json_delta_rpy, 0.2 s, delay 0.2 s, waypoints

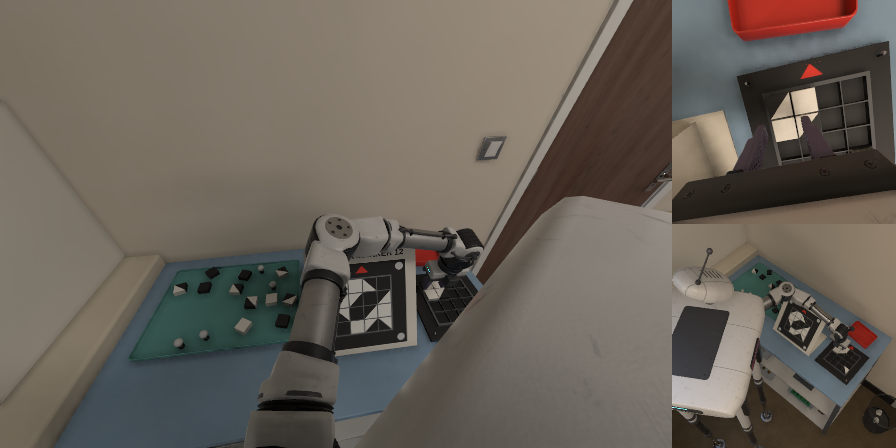R 385 -605 66, 18 -11 -98, -54 -84 0, 47. Base. Head -40 37. Camera 236 -56 667, 61 -52 -60, -65 -76 0

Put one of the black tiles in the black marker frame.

{"arm": {"position": {"x": 76.5, "y": -24.8, "z": 70.1}, "rotation": {"roll": 0.3, "pitch": 0.3, "yaw": 10.1}}, "base": {"forward": 0.4, "left": 0.3, "turn_left": 0.0}, "head": {"pan": 0.6, "tilt": 0.1}}
